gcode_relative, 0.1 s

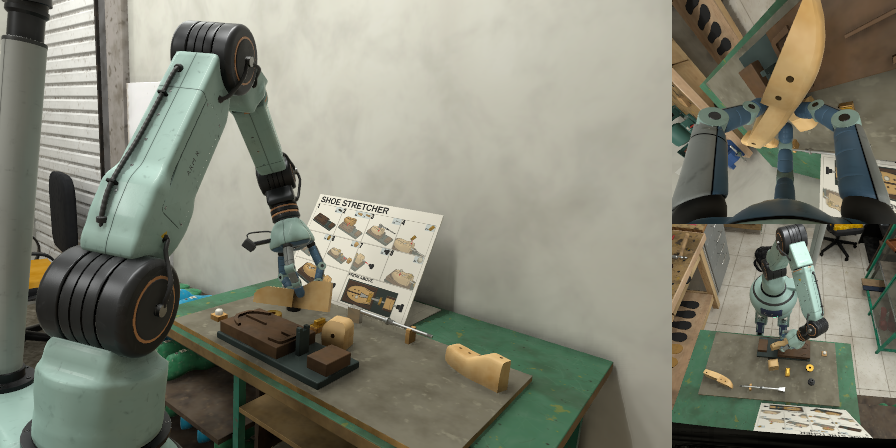R 406 96 138, -8 -47 -88, 85 42 -31, 29, tips 0 -30 147, 18 11 145, -12 10 145. Base. Camera -269 -555 465, 75 64 -20, 66 -75 5

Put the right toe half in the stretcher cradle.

G91 G1 X-1.5 Y10.9 Z-3.2 A0.7 B-2.2 C-6.7 S13.2
